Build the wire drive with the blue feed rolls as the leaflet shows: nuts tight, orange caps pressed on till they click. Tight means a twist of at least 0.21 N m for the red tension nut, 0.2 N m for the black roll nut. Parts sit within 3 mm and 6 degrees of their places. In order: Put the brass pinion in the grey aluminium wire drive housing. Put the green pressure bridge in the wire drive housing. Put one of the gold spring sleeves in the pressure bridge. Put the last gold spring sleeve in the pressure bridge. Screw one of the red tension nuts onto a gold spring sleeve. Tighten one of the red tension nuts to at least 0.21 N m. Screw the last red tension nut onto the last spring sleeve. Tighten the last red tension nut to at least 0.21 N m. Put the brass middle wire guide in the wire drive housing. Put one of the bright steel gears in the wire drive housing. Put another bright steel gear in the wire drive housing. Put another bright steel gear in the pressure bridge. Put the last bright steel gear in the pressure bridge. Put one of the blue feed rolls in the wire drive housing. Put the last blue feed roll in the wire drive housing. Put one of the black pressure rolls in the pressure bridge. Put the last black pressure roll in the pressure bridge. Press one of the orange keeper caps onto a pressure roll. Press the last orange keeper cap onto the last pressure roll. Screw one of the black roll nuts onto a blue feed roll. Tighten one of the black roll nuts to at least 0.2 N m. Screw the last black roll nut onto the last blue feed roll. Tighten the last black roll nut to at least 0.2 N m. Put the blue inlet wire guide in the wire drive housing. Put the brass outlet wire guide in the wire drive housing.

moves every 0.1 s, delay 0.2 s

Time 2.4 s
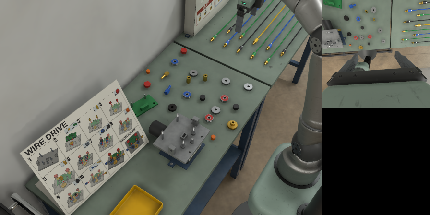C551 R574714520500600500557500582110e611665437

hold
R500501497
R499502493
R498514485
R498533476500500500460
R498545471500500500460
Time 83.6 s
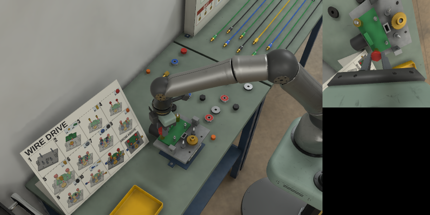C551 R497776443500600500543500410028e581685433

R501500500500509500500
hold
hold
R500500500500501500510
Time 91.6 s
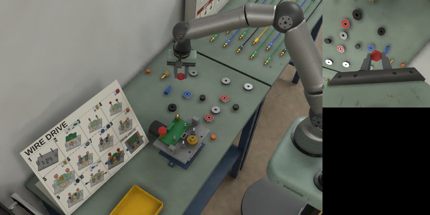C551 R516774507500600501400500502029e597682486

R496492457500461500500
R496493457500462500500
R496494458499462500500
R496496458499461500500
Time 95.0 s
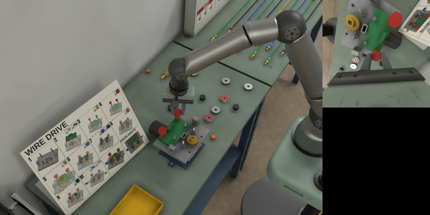C551 R512775463500600500402500520029e593678469

R499502500500560500500
R499502500500560500500
R499502500500559500500
R499502500500559500500
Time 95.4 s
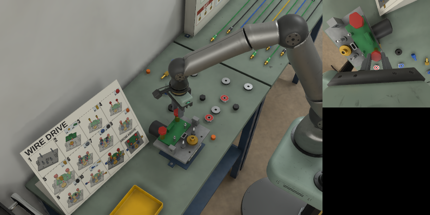C551 R512775463500600500455500589029e593677462

R499502500500559500500
R499502500500559500500
R499502500500559500500
R499502500500559500500
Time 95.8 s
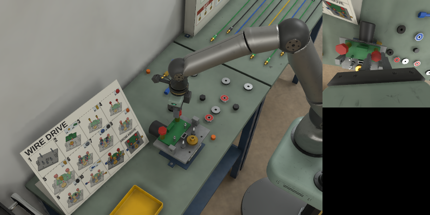C551 R512775463500600500542500591028e592676456

R499502500500559500500
R500502500500559500500
R500502500500559500500
R500502500500560500500
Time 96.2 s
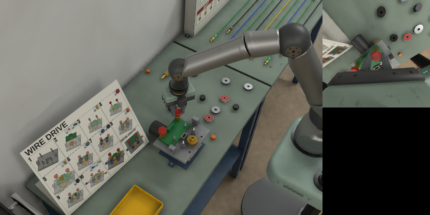C551 R512775463500600500597500524028e592676451

R500502500500559500500
R500502500500559500500
R500502500500559500500
R500502500500559500500
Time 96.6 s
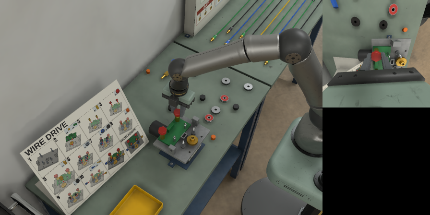C551 R512776463500600500579500439028e591676445

R500502500500559500500
R500502500500555500500
R500502500500535500500
hold
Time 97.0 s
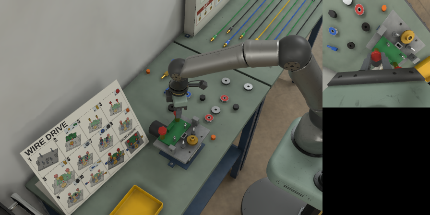C551 R512776463500600500503500400028e590677440

hold
hold
R500500500
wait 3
R500500500500500500510
R500500500500500500509
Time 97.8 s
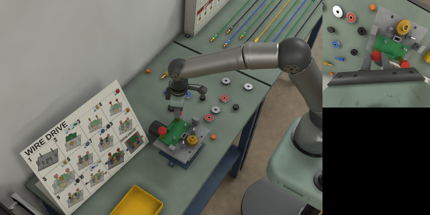C551 R512776463500600500483500401028e589678437

hold
hold
R500500500500491500500
R500501500500468500500
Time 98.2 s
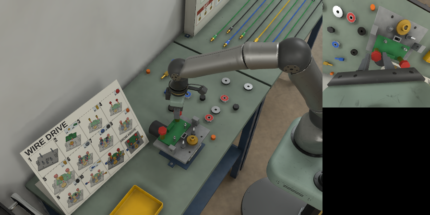C551 R512776463500600500483500401037e589678437

R500502500499450500500
R500501500499443500500
R500499500500442500500
R500499500500442500500
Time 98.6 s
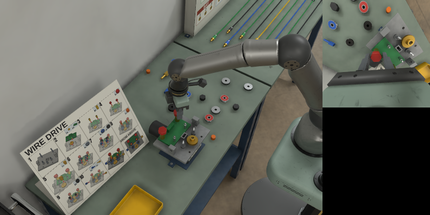C551 R512776463500600500537500407037e590677441

R499500500500441500500
R500500500500442500500
R500500500500442500500
R500500500500442500500
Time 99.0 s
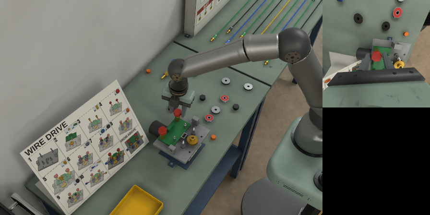C551 R512776463500600500596500471037e591676446

R500500500500442500500
R500500500500442500500
R500500500500441499500
R500500500500442499500
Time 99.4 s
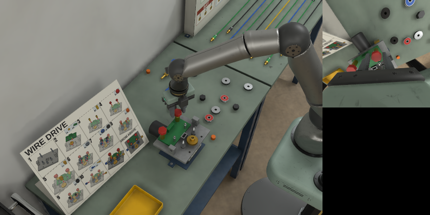C551 R512776463500600500582500557037e592676452

R500500500500442500500
R500500500499442500500
R500500500500442500500
R500500501500442500500
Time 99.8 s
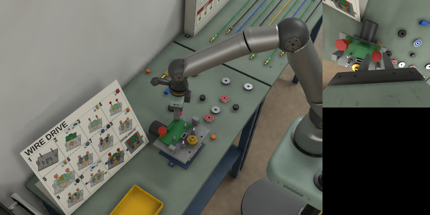C551 R512776463500600500507500600037e592676457

R501500500500442500500
R500500500500442500500
R500500500500442500500
R500500500500442500500
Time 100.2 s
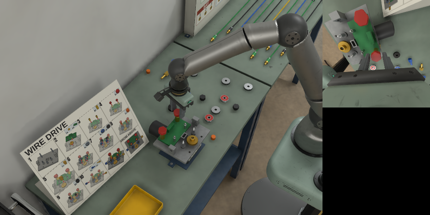C551 R512776463500600500427500568037e593677463

R500500500500441500500
R500500500500441500500
R500500500500442500500
R500500500500442500500
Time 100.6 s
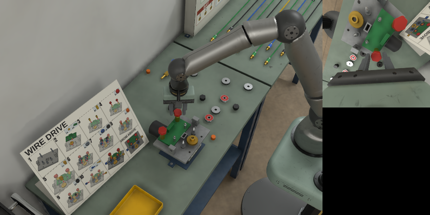C551 R512776463500600500401500484037e593678469

R500500500500442500500
R500500500500442500500
R500500500500451500463
R500500500500474500500
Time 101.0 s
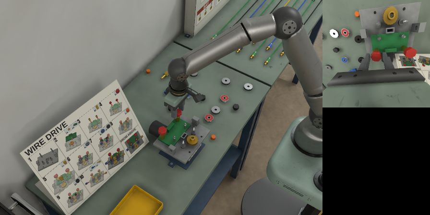C551 R512776463500600500451500413037e593681477

hold
hold
R500500500500510500500
R500500500500532500500
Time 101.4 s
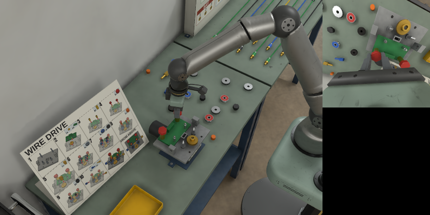C551 R512776463500600500483500402028e593682481

R500500500500551500500
R500500500500558500500
R500500500500558500500
R500500500500558500500
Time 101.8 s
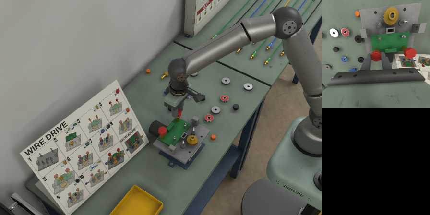C551 R512776463500600500433500425028e593681477

R500500500500558500500
R500500500500558500500
R500500500500559500500
R500500500500559500500
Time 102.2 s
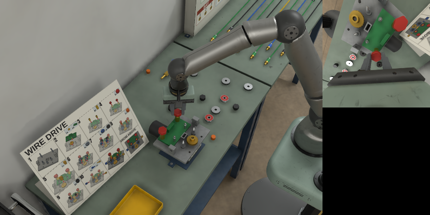C551 R512776463500600500400500505028e593678469

R500500500500558500500
R500500500500558500500
R500500500500558500500
R500500500500558500500
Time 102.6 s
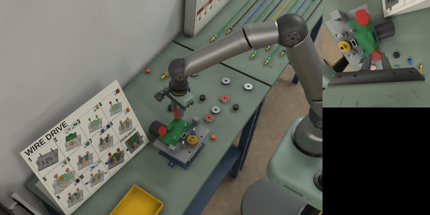C551 R512776463500600500442500582028e593677463

R500500500500558500500
R500500500500559500500
R500500500500558500500
R500500500500558500500
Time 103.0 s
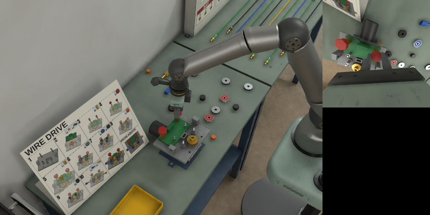C551 R512776463500600500528500596028e592676457

R500500500500559500500
R500500500500558500500
R500499500500558500500
R500499500500558500500
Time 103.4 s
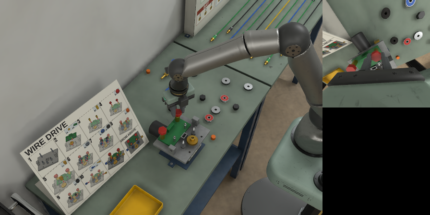C551 R512776463500600500588500548028e592676452

R500499500500558500500
R500499500500558500500
R500499500500558500500
R500499500500558500500
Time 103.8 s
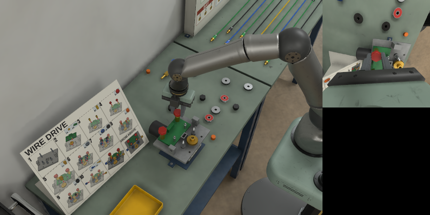C551 R512776463500600500587500452028e591676446

R500499500500558500500
R500499500500558500500
R500499500500549500500
R500499500500527500500
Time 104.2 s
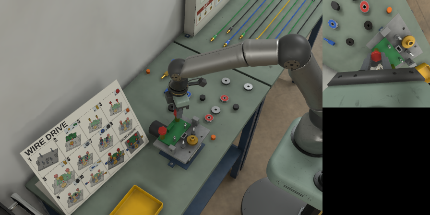C551 R512776463500600500517500401028e590677441

hold
hold
hold
hold
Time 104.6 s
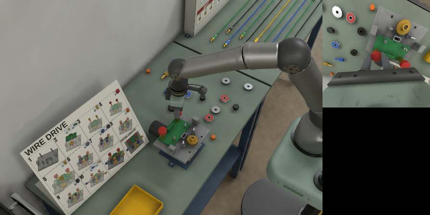C551 R512776463500600500482500402028e589678437

hold
R500498500
hold
hold
R500498500500500500510
R500498500500500500509
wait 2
R500501500500491500500
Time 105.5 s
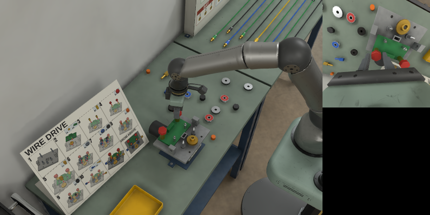C551 R512775463500600500482500402037e589678437

R500501500500468500500
R500500500500449500500
R500500500500442500500
R500500500500442500500
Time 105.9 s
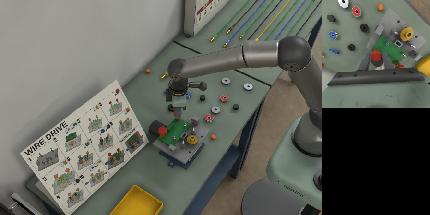C551 R512776463500600500515500401037e589678439

R500500500500442500500
R500500500500442500500
R500500500499441500500
R500500500499441500500
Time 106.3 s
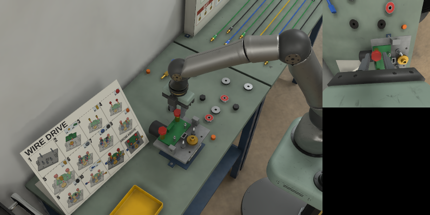C551 R512776463500600500587500450037e591676445

R500499500500442500500
R501500500500442500500
R500500500500442500500
R500500500500442500500
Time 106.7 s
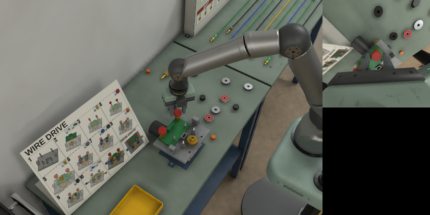C551 R512775463500600500593500537037e592676451

R500500500500442500500
R500500500500442500500
R500500500500441500500
R500500500500442500500
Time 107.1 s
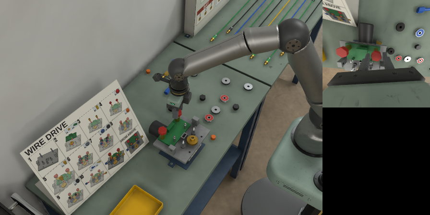C551 R512775463500600500529500596037e592676456

R500500500500442500500
R500500500500442500500
R500500500500442500500
R500501500500442500500
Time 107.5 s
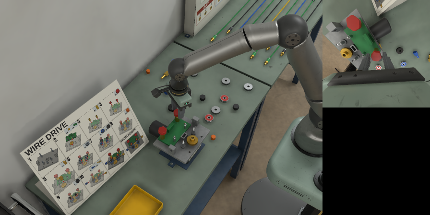C551 R512775463500600500443500582037e593677462

R500501500500442500500
R500500500500442500500
R500500500500442500500
R500500500500442500500
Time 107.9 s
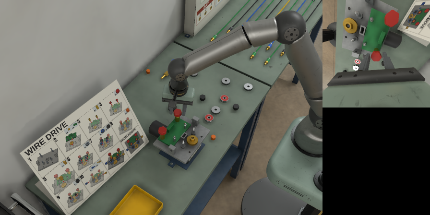C551 R512776463500600500400500507037e593678468

R500500500500442500500
R500500500500442500500
R500500501500442500500
R500500501500451500463
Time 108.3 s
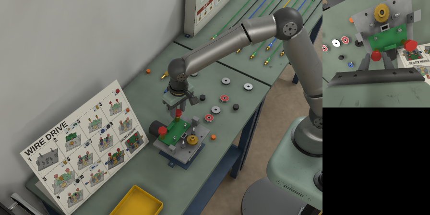C551 R512775463500600500432500427037e593680475

R500501500499474500500
R500500500500493500500
hold
R500500500500509500500
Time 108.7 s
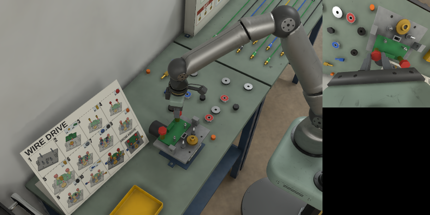C551 R512775463500600500482500402029e593682481

R500501500500532500500
R500501500500551500500
R500501500500558500500
R500501500500559500500
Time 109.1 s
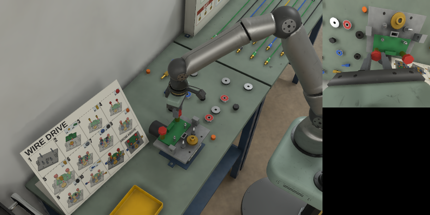C551 R512775463500600500452500412029e593681479

R500501500500558500500
R500501500500558500500
R500500500501558500500
R500500500501558500500
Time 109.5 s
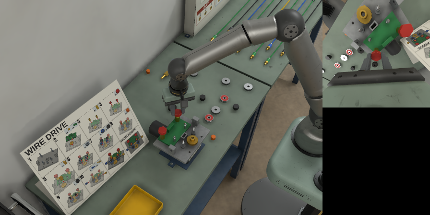C551 R512775463500600500401500483029e593679471

R500500500500558500500
R500500500500558500500
R500500500500558500500
R500500500500558500500
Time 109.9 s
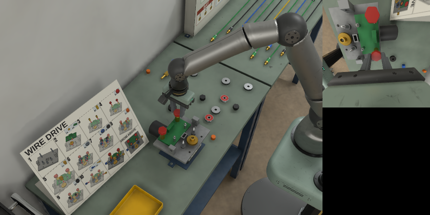C551 R512776463500600500426500567029e593677465

R500500500500559500500
R499500500500558500500
R499500500500558500500
R499500500501559500500
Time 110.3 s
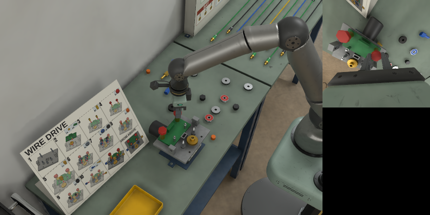C551 R512776463500600500506500600029e592676459

R500500500501559500500
R500500500500558500500
R500500500500558500500
R500500500500558500500
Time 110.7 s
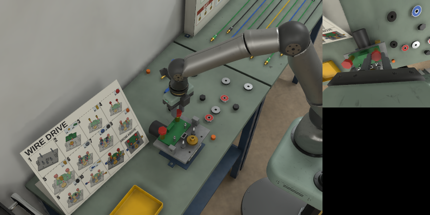C551 R512776463500600500582500558029e592676453

R500500500500558500500
R500500500500558500500
R500500500500558500500
R500500500500559500500
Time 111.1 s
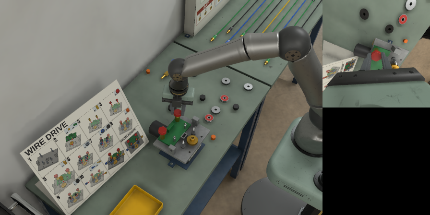C551 R512776463500600500596500472029e591676448

R500500500500559500500
R500500500500558500500
R500500500500558500500
R500500500500549500500
